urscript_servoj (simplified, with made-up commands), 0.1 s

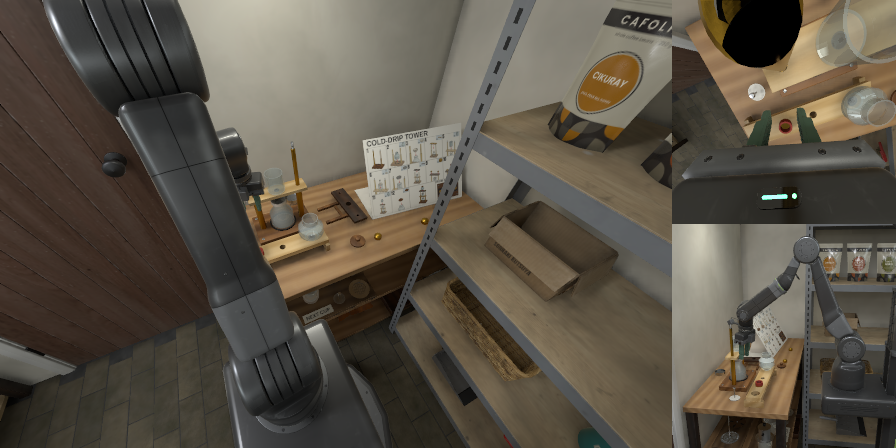R joints -3 32 94 -4 47 22, 538 -49 912, 11 -4 -99, -29 -96 1, 36. Torso joints 417. Base. Camera -97 -34 1458, 62 -29 -73, -43 -90 0
servoj([-0.0546, 0.5670, 1.6476, -0.0639, 0.8162, 0.3887])
rq_move(172)
set_torso([0.417])
set_base([0.000, 0.000, 0.0000])

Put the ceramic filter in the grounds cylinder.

servoj([-0.1318, 0.6518, 1.6578, -0.1064, 0.7272, 0.6053])
set_base([0.000, 0.000, 0.0001])
